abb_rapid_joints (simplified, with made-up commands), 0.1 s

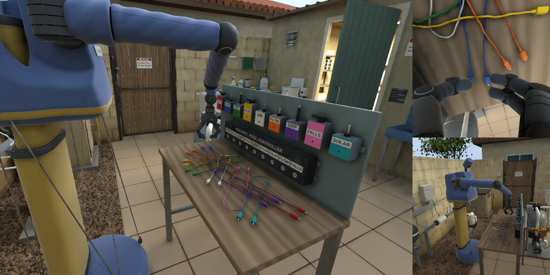R joints 90 3 -118 86 -59 4 6, 719 150 91, -4 6 -100, -97 22 6, 30, tips 0 -27 158, 15 26 160, -15 26 160. Torso joints 868. Base. Camera 278 -1074 550, 31 89 -33, 94 -33 2
MoveAbsJ [89.7,3.4,-118.5,85.9,-58.6,4.3,6.1], v10, fine, tool0;
g_MoveTo 30.2;
Set_thumb [0.0,-27.2,158.4];
Set_index [15.2,25.5,160.1];
Set_middle [-15.2,25.5,160.1];
Set_torso [867.9];
Set_base [0.0,0.0,0.0];

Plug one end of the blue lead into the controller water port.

MoveAbsJ [88.3,2.0,-119.3,82.2,-57.6,4.6,3.3], v150, fine, tool0;
g_MoveTo 30.1;
Set_thumb [0.0,-27.0,157.9];
Set_index [15.2,25.6,160.5];
Set_middle [-15.2,25.6,160.5];
Set_base [0.1,0.0,0.0];
